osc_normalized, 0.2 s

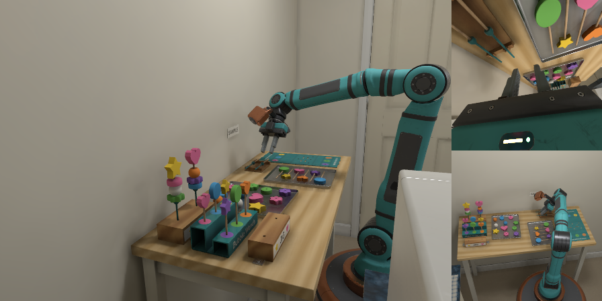R 508 -82 100, 22 52 -82, -92 39 0, 30. Camera 355 1214 413, 24 -94 -23, -97 -24 -4

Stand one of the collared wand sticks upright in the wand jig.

[0.065, -0.262, -0.101, 0.072, -0.027, 0.140, 0.46]
